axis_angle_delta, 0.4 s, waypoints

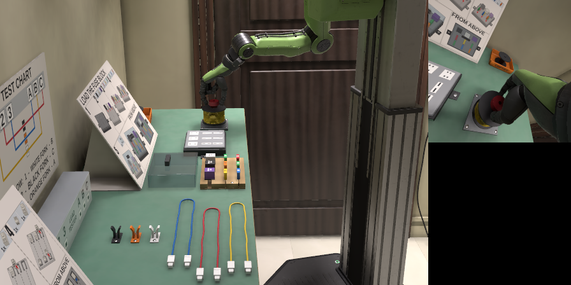R 364 -306 892, 0 0 -100, 88 -47 0, 25, tips 15 19 124, 15 74 125, 6 45 70, -10 41 62. Base. Camera 768 1626 1527, -19 -91 -37, -98 21 -2

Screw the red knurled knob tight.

position: 0.0 0.0 0.0; rotation: 0.10 -0.14 -0.98 0.7; gripper: 1.7; thumb: 0.0 0.5 0.0; index: 0.0 -0.5 0.1; middle: 0.0 -0.1 0.3; ring: 0.0 -0.1 0.3
base: 0.0 0.0 0.0
